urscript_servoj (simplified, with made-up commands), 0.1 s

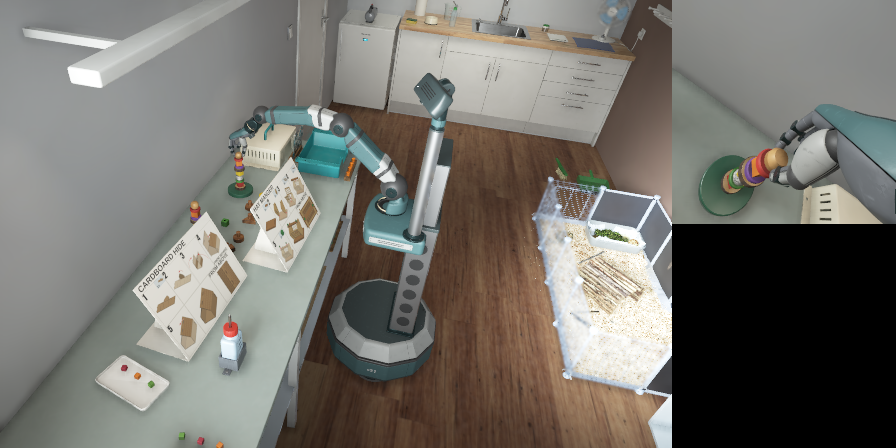R joints 5 42 59 42 0, 782 -42 987, 0 1 -100, 100 -9 0, 12, tips 8 28 125, 20 65 126, 7 44 70. Torso joints 514. Base. Camera -22 1747 2074, 14 -79 -60, -97 -23 8
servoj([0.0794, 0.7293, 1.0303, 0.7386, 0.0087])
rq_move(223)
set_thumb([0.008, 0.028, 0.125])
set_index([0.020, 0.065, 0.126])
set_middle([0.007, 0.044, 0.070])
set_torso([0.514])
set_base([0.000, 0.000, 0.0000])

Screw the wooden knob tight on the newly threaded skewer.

servoj([0.0801, 0.7283, 1.0322, 0.7392, 0.0082])
rq_move(255)
set_thumb([0.019, 0.043, 0.121])
set_index([0.017, 0.051, 0.122])
set_middle([0.007, 0.044, 0.069])
